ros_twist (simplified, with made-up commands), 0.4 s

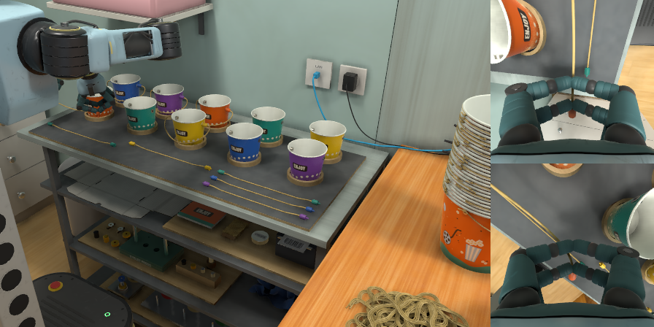R 385 58 101, 20 9 -98, 70 -71 8, 0, tips 19 -4 110, 19 7 111, -19 7 110, -19 -6 110. L 373 270 99, 20 -7 -98, -98 -2 -20, 0, tips 19 4 110, 19 -7 111, -19 -7 110, -19 7 110. Base. Camera -575 -1047 707, 75 44 -50, 51 -86 1

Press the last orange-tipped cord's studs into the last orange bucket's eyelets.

right_twist: {linear: {x: -0.006, y: -0.009, z: -0.077}, angular: {x: -0.14, y: 0.14, z: 1.04}}
right_gripper: {position: 0.000}
right_thumb: {thumb_x: 0.000, thumb_y: 0.000, thumb_z: 0.000}
right_index: {index_x: 0.000, index_y: 0.000, index_z: 0.000}
right_middle: {middle_x: 0.000, middle_y: 0.000, middle_z: 0.000}
right_ring: {ring_x: 0.000, ring_y: 0.000, ring_z: 0.000}
left_twist: {linear: {x: 0.011, y: -0.007, z: -0.081}, angular: {x: -0.01, y: 0.24, z: -0.04}}
left_gripper: {position: 0.000}
left_thumb: {thumb_x: 0.000, thumb_y: 0.000, thumb_z: 0.000}
left_index: {index_x: 0.000, index_y: 0.000, index_z: 0.000}
left_middle: {middle_x: 0.000, middle_y: 0.000, middle_z: 0.000}
left_ring: {ring_x: 0.000, ring_y: 0.000, ring_z: 0.000}
cmd_vel: {linear: {x: 0.000, y: 0.000}, angular: {z: 0.000}}
